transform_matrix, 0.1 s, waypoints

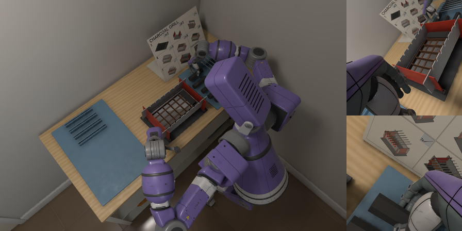R 562 -240 53, -42 0 -91, 91 -1 -42, 27, tips 15 27 124, 24 69 125, 7 69 125, -10 41 59. L 319 292 252, 0 0 -100, -82 57 0, 28, tips 15 -25 125, 23 -68 126, 6 -68 126, -10 -40 66. Base. Camera 18 505 1222, 32 -33 -89, -69 -72 1
right matrix: 0.009 0.906 -0.424 0.562 1.000 -0.008 0.004 -0.240 0.001 -0.424 -0.906 0.053; gripper: 0.027; thumb: 0.015 0.027 0.124; index: 0.024 0.069 0.125; middle: 0.007 0.069 0.125; ring: -0.010 0.041 0.059
left matrix: -0.570 -0.821 -0.003 0.319 -0.821 0.570 0.002 0.292 0.000 0.004 -1.000 0.252; gripper: 0.028; thumb: 0.015 -0.025 0.125; index: 0.023 -0.068 0.126; middle: 0.006 -0.068 0.126; ring: -0.010 -0.040 0.066
base: 0.000 0.000 0.000

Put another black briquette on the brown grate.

right matrix: 0.005 0.905 -0.425 0.555 1.000 -0.005 0.001 -0.233 -0.001 -0.425 -0.905 0.143; gripper: 0.012; thumb: 0.016 0.033 0.122; index: 0.024 0.065 0.125; middle: 0.007 0.066 0.124; ring: -0.010 0.041 0.058
left matrix: -0.574 -0.819 0.000 0.319 -0.819 0.574 -0.002 0.292 0.001 -0.001 -1.000 0.252
